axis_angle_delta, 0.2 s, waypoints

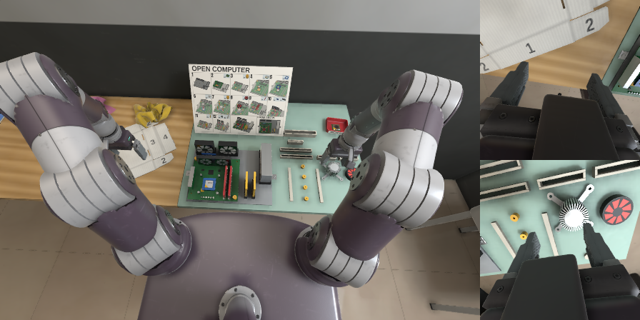R 414 -342 90, -1 1 -100, 0 -100 -1, 70. L 369 425 152, 1 0 -100, 0 -100 0, 94. Base. Camera 8 4 807, 48 2 -88, 5 -100 0

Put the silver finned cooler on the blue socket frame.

right position: 0.4 -2.5 -1.5; rotation: -0.97 -0.22 0.07 0.6
left position: -0.1 0.0 0.0; rotation: -0.37 0.93 -0.03 0.4
base: -0.1 0.0 0.0
